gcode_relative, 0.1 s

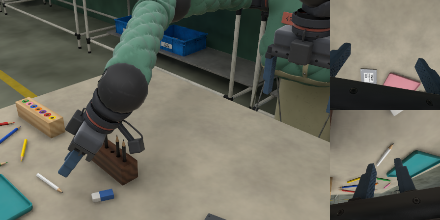R 1131 -88 59, 34 -46 -82, 82 58 1, 32. L 837 242 202, 0 0 -100, 0 100 0, 110. Camera 1471 432 512, -68 -55 -49, -63 78 0

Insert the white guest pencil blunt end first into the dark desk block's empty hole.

T1 G91 G1 X0.0 Y0.1 Z0.0
T2 G91 G1 X0.0 Y0.1 Z0.0
